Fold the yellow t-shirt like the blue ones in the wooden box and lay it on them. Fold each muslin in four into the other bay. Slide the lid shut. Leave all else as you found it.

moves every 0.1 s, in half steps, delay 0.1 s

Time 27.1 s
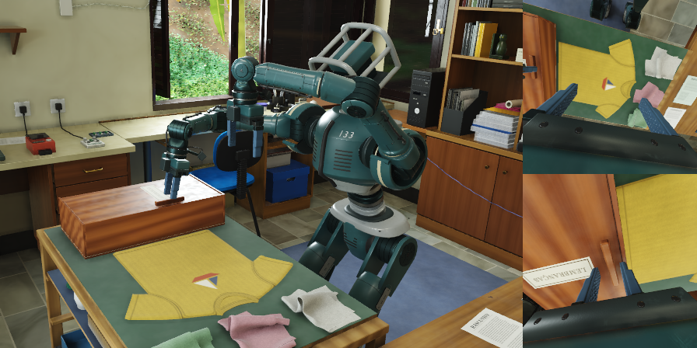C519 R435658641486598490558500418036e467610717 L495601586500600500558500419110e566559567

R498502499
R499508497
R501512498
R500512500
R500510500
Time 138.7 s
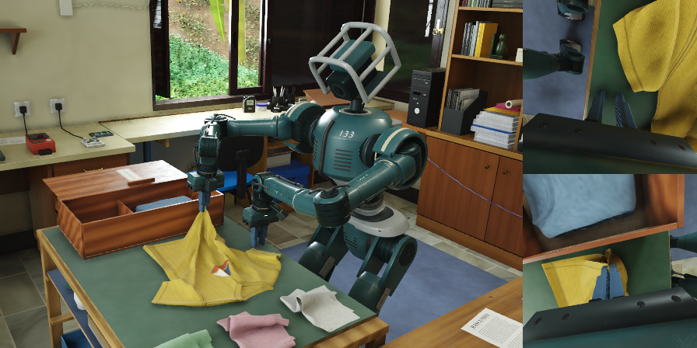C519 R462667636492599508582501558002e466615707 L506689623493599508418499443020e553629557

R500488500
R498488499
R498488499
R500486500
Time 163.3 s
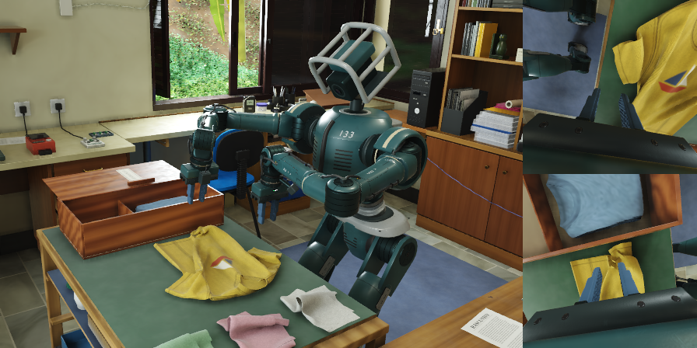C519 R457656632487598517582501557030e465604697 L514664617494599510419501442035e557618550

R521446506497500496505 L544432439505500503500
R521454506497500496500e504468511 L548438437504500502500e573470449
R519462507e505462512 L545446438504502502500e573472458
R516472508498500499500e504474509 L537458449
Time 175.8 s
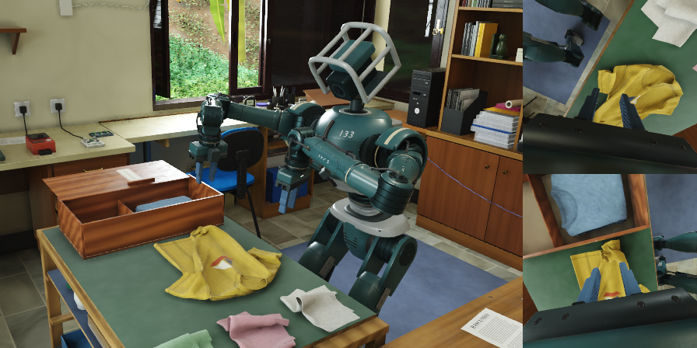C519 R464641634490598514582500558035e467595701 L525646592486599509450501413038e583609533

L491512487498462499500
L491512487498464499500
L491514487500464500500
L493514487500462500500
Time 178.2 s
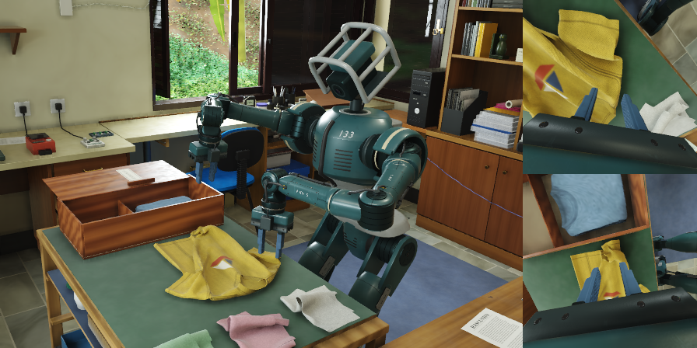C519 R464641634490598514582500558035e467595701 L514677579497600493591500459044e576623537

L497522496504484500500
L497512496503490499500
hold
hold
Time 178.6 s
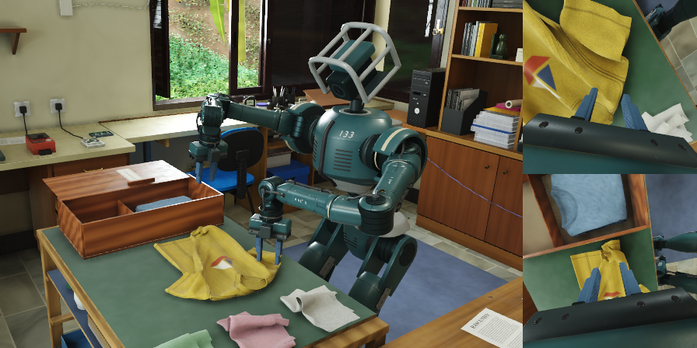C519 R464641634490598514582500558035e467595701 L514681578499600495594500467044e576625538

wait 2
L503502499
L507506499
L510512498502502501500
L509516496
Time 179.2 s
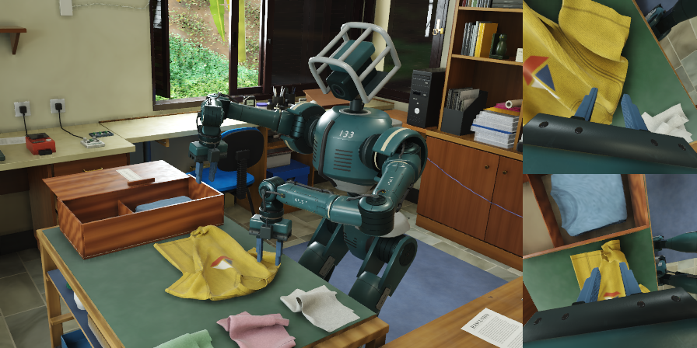C519 R464641634490598514582500558035e467595701 L515681578498600495594500466044e577625537

L506520496
L503522499501500498500
L503520499
L500518500
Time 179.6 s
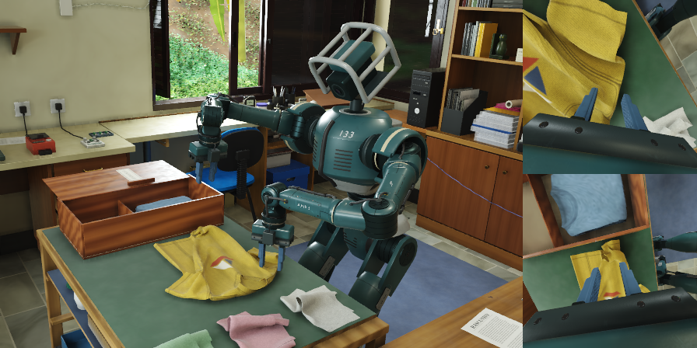C519 R464641634490598514582500558035e467595701 L516685578499600496594500466044e579627537

L500516500
L500512500
L500506500
hold
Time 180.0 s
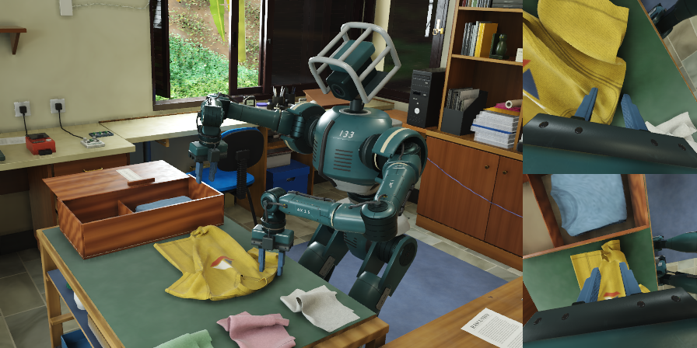C519 R464641634490598514582500558035e467595701 L516689578499600497594500466044e579629537

hold
hold
L500502500
L500504500500500500494
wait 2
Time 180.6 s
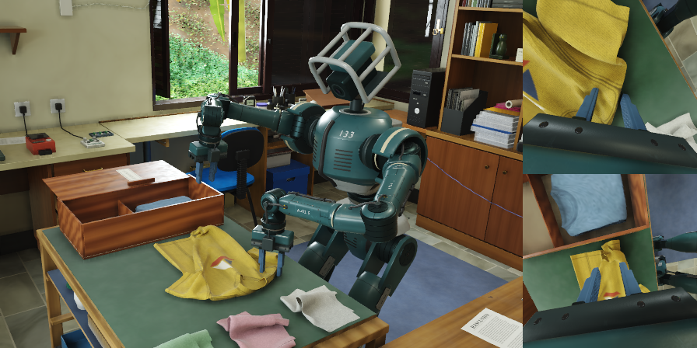C519 R464641634490598514582500558035e467595701 L516689578499600497594500466038e579629537

hold
L501504498500500500494
hold
L503502499498500499492
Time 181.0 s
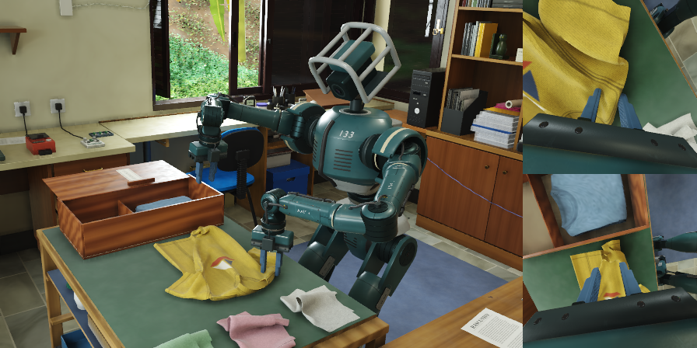C519 R464641634490598514582500558035e467595701 L516689578498600497594501466032e579629537

hold
hold
hold
L501504498501500498494
hold
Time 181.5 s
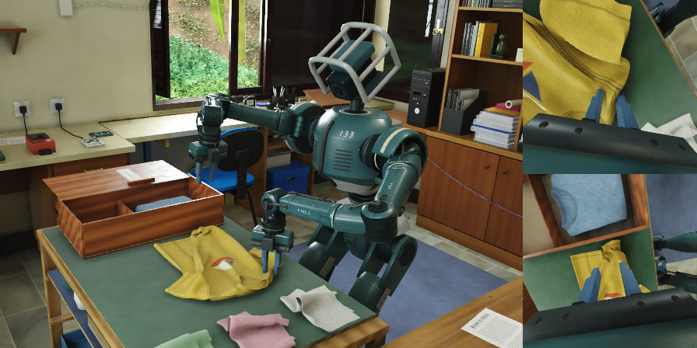C519 R464641634490598514582500558035e467595701 L516689578498600496594501466020e579629537

L503502499
hold
L503502499498500499493
hold
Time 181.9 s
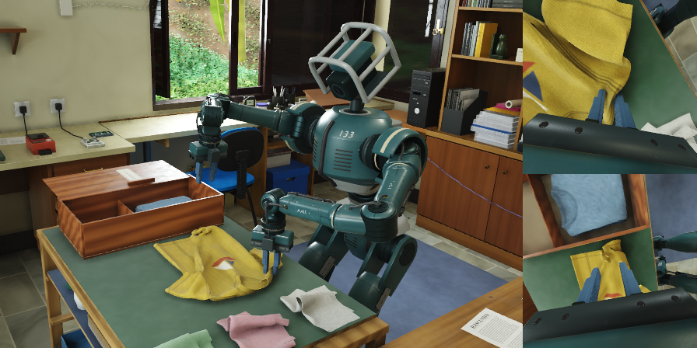C519 R464641634490598514582500558035e467595701 L516689578498600497594500466014e579629537

L500504500
hold
L503502499500500500497
L503502499500500500497
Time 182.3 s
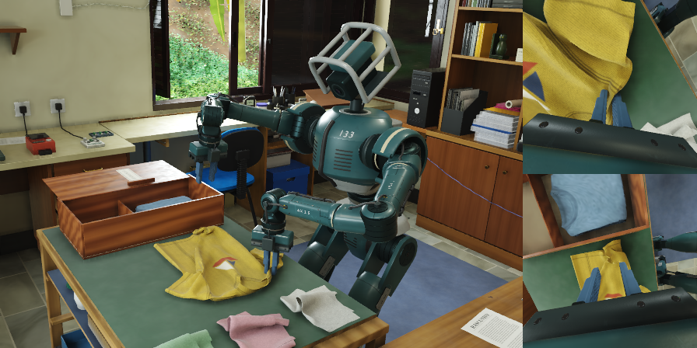C519 R464641634490598514582500558035e467595701 L516689578498600496594501466007e579629537

hold
hold
L500504500501500498495
hold
hold
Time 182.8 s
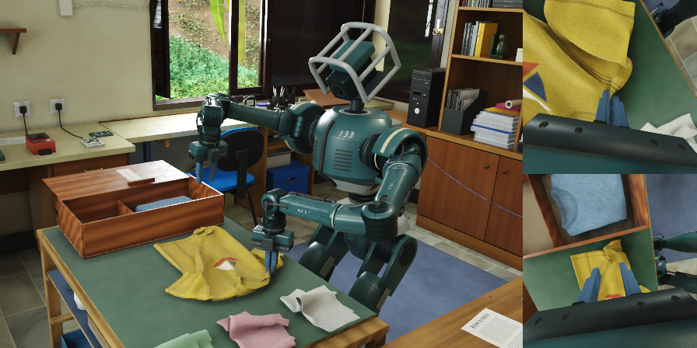C519 R464641634490598514582500558035e467595701 L516689578498600497594501466003e579629537

L503502499
hold
hold
L500502500
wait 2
L501496498497504501500
L504490497496506500500
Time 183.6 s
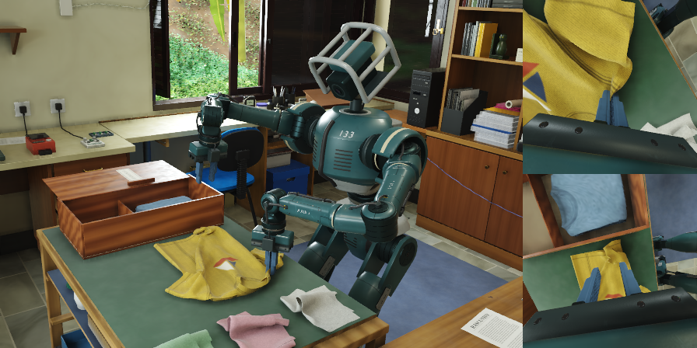C519 R464641634490598514582500558035e467595701 L516689578498600497594500466003e579629537

L505482494493510501500
L507476495492514503500
L507474495492516503500
L505474494492514503500
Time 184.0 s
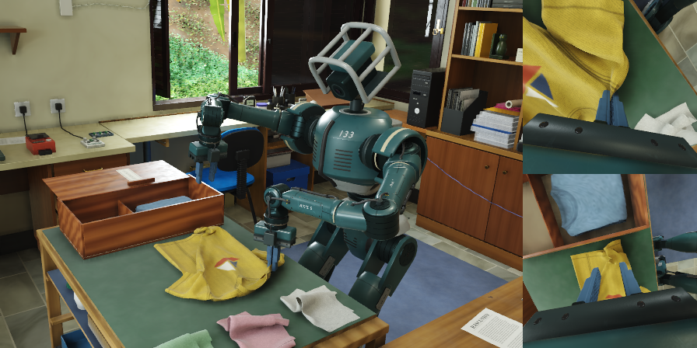C519 R464641634490598514582500558035e467595701 L517684577496600491590500456003e580626536

L505480494492512503500
L504484496495510502500
hold
L500498500
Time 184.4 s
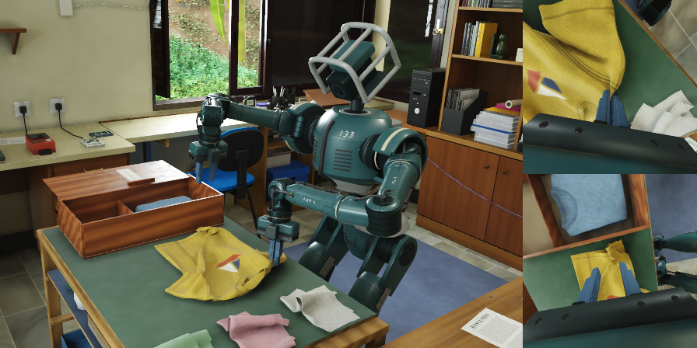C519 R464641634490598514582500558035e467595701 L518681576494599488587499450003e581624536

hold
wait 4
L502500496
L504498493499502502500
L506496492
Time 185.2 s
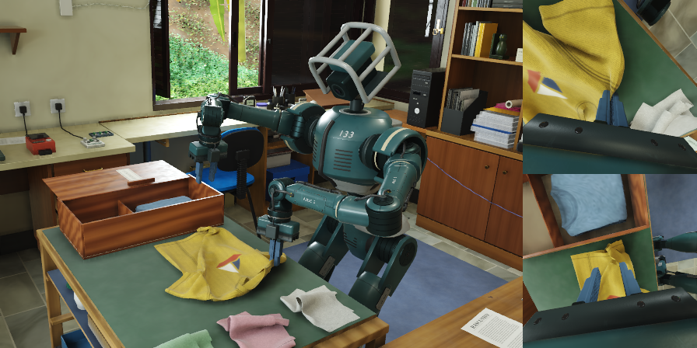C519 R464641634490598514582500558035e467595701 L518681575494599488587499450003e581624535

L507496490500504500500
L507498490
L506498492
L506498492498502499500
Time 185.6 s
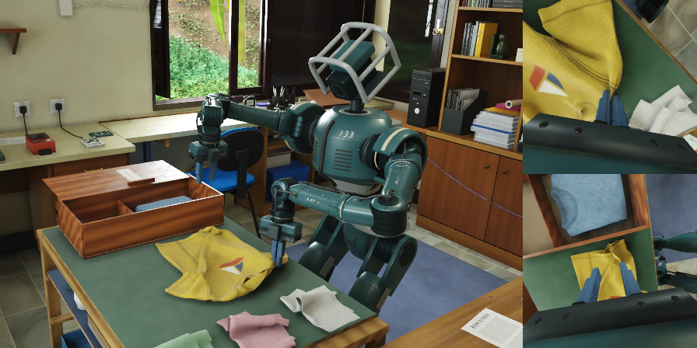C519 R464641634490598514582500558035e467595701 L520680573493599488586500449003e584623534

L507498490
L507498490500504500500
L507496490
L507496490500502500500
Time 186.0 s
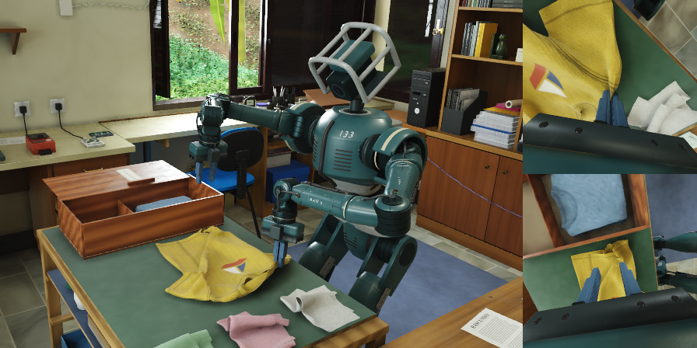C519 R464641634490598514582500558035e467595701 L521680571492599488585500447003e585623534

L507498490497502501500
L507498490
L507498490500504500500
L507498490
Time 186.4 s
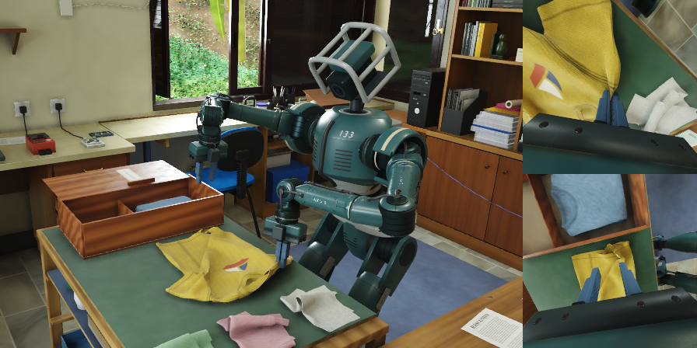C519 R464641634490598514582500558035e467595701 L522679569491599487584500445003e588622532

L507498490
L498500504
hold
hold
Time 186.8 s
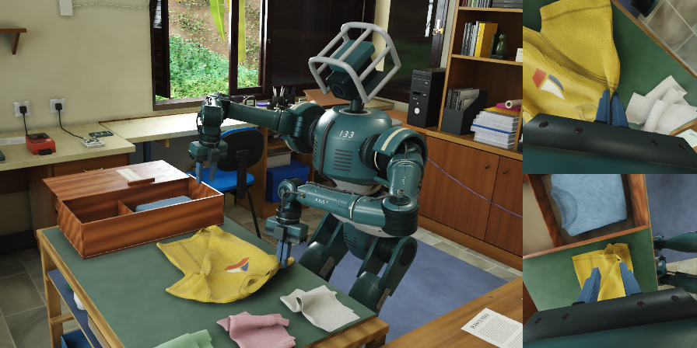C519 R464641634490598514582500558035e467595701 L522679569491599488583500445003e589622532

L501500498
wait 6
R499514502502500501496 L500494500498502499500
R497532505504500502488 L500488500
R494552508505500503500 L500480500
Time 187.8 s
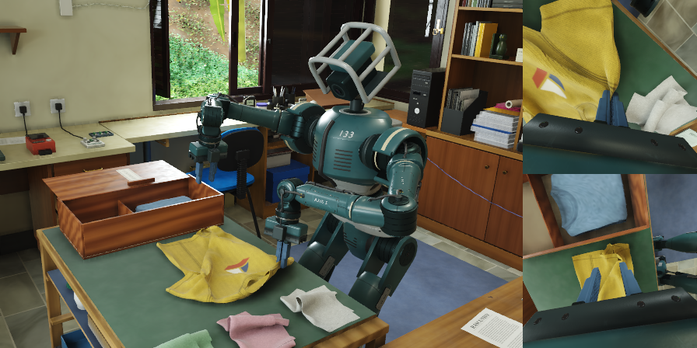C519 R464643634489598515582500558027e466596701 L522678569492599487583500444003e588622532

R493566510506500505490 L502472501497502501500
R492578512508500506500 L502466501
R491586513508500506493 L502466501498502499500
R491582513506500505500e497530496 L502468501
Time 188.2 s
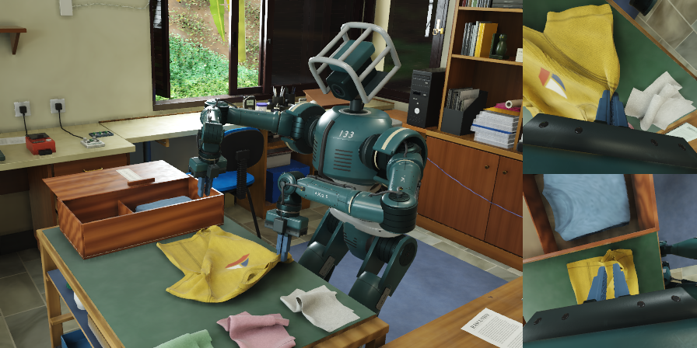C519 R462658637486597520582500558008e466603700 L522672570491599486583500444003e588619532

R492572512507500504495e498524495 L502470501500502500500
R495556509505500503500e499518493 L502476501499502502500
R497540505504500504500 L503484499
R498520504 L503490499498502499500
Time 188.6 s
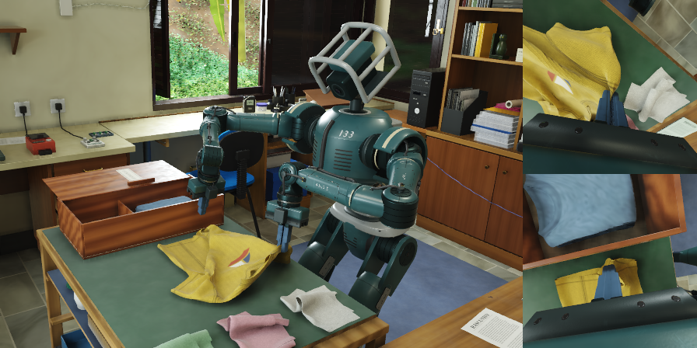C519 R461673639483595525582500558000e465608699 L522666570490598486582500443003e588617532

L501496498
hold
hold
hold
hold
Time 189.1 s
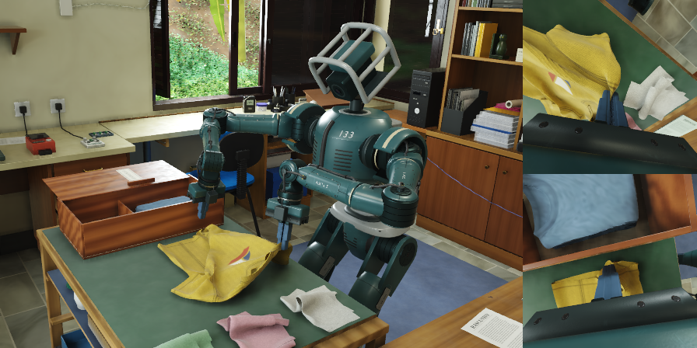C519 R460674639482595525582500558000e465608699 L523665570490598485582500442003e588617532

hold
R500498500
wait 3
R501504498
R501510498
R501518498
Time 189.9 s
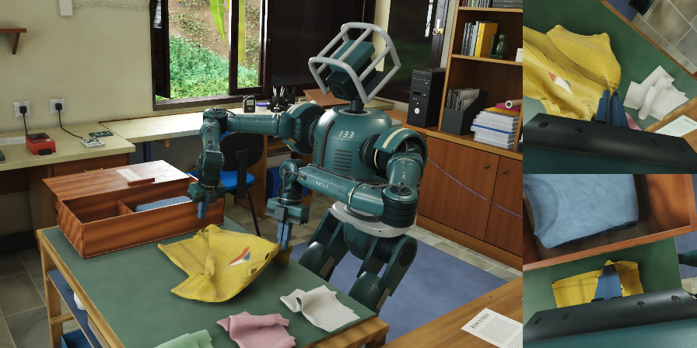C519 R460675639482595525582500558000e465608699 L523665570490598485582500442003e588617532

R501522498
R501526498
R501528498
R500530500
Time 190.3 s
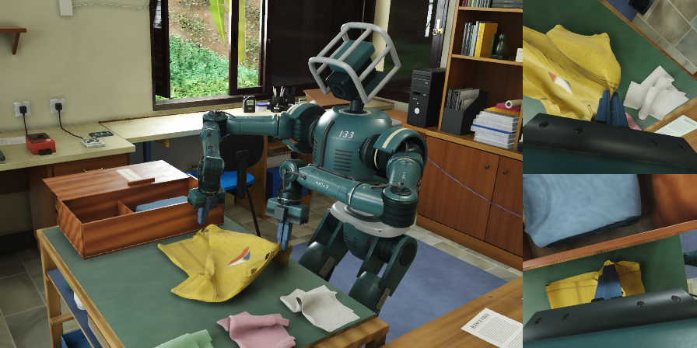C519 R460680639482595525582500558000e465611698 L523665570490598485582500442003e588617532

R500530500
R497528501
R499524502
R499518502
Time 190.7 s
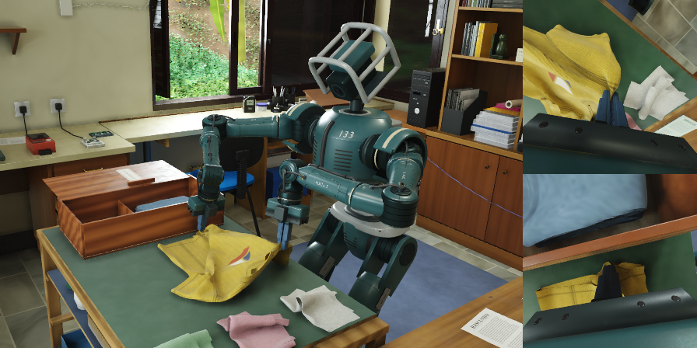C519 R460686639482595525582500558000e465614697 L522665570490598485582500442003e588617532

R499512502
hold
R500502500
hold
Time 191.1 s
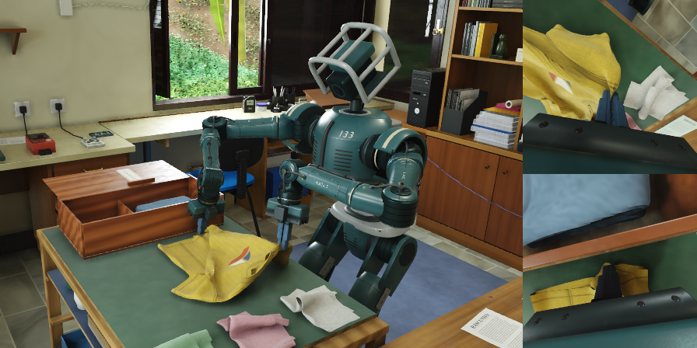C519 R460688639482595525582500558000e465615697 L523665570490598485582500442003e588617532

R500500500
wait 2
R500502500
R499504502
R499504502
R499504502
R499504502
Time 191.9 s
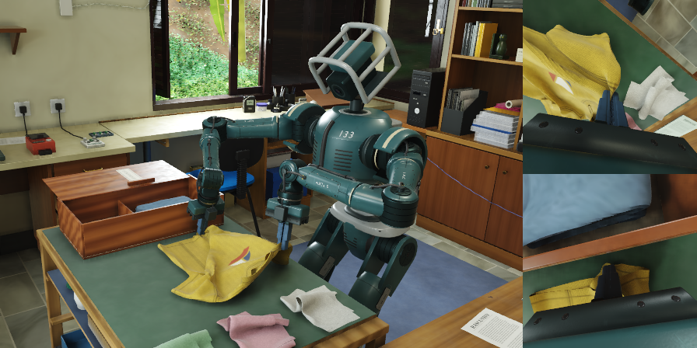C519 R460689639482595525582500558000e465615697 L523665570490598485582500442003e588617532

R499504502
hold
R499504502
hold
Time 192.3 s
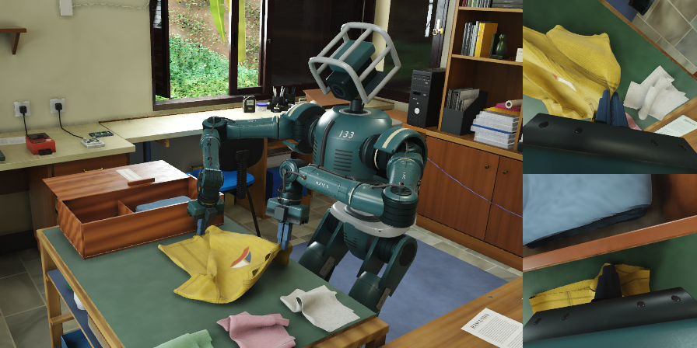C519 R460689640482595525582500558000e465615698 L523665570490598485582500442003e588617532

hold
hold
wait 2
R498504504
R497504505
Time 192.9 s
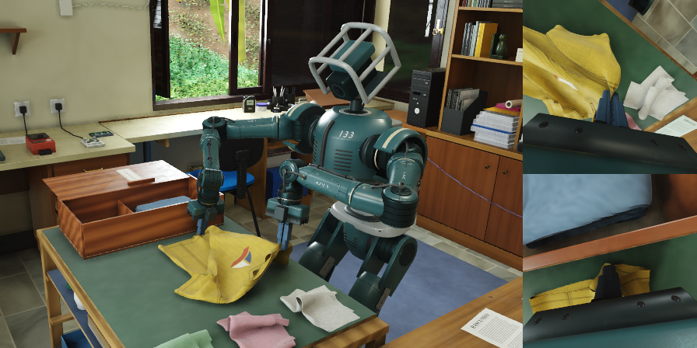C519 R460689640482595525582500558000e465615698 L523665570490598485582500442003e588617532

R496504507
R495502506
R495502506
R496502507
